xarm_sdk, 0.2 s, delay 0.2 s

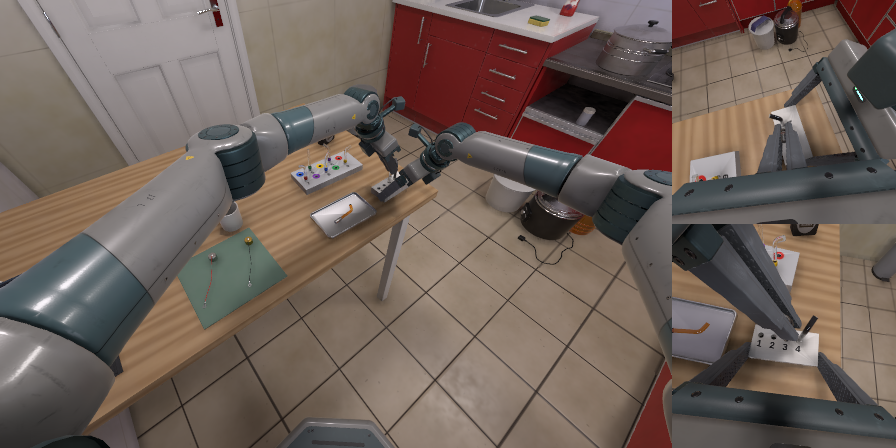R 806 -155 21, 37 34 -86, 67 -74 -1, 120. L 828 -133 77, 27 -42 -87, -84 -55 0, 7. Camera 135 2 610, 66 3 -75, 4 -100 0
right.set_servo_cartesian([805.9, -155.2, 21.2, -179.6, -30.2, 42.1])
right.set_gripper_position(794)
left.set_servo_cartesian([828.5, -133.2, 77.2, -180.0, -30.1, -57.0])
left.set_gripper_position(47)

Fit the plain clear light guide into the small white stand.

right.set_servo_cartesian([805.8, -155.2, 19.9, -179.6, -30.1, 42.1])
right.set_gripper_position(704)
left.set_servo_cartesian([828.4, -134.1, 72.6, -180.0, -30.1, -57.0])
left.set_gripper_position(1)
